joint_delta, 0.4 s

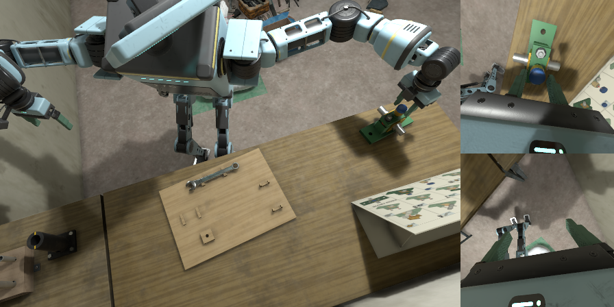R joints 139 77 -80 127 112 -110 54, 353 -355 248, 1 0 -100, 0 -100 0, 110. L joints 108 123 -79 72 95 -93 75, 90 802 142, 1 0 -100, 82 58 0, 41. Torso joints 385. Base. Camera 705 358 973, -40 -14 -91, -16 98 -8

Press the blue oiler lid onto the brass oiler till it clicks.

R501499501499501499500500 L497585582676518428603527 T499 B500500500
